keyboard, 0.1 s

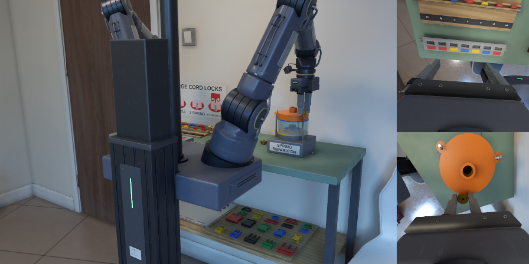R 383 269 1376, 0 100 0, 79 0 62, 27. L -210 245 1687, 0 100 0, 81 0 -58, 110. Base. Camera 442, 0 24 97, 100 2 0

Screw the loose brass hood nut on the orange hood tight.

R> e5 x10
